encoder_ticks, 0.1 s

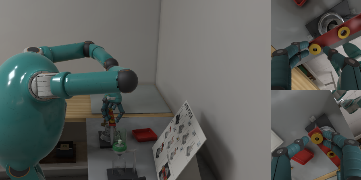R joints 101 65 -82 128 95 -79 -46, 354 -139 955, 0 1 -100, -65 76 0, 31, tips 0 -25 145, 12 23 147, -12 24 147. L joints 101 38 -77 106 -86 86 -49, 389 0 952, -1 0 -100, -75 -66 0, 31, tips 0 25 145, 12 -24 147, -12 -23 147. Torso joints 467. Base. Camera -222 -1668 1655, 39 86 -32, 92 -40 5
3192,2783,1120,3508,3133,1145,1524,31,0,-25,145,12,23,147,-12,24,147,3201,2475,1177,3257,1067,3029,1495,31,0,25,145,12,-24,147,-12,-23,147,467,0,0,2048

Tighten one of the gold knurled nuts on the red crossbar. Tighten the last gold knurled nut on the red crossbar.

3182,2779,1131,3506,3128,1135,1230,31,0,-24,145,12,24,147,-12,24,147,3205,2474,1171,3258,1067,3026,1787,31,0,24,145,12,-24,147,-12,-23,147,467,0,0,2048
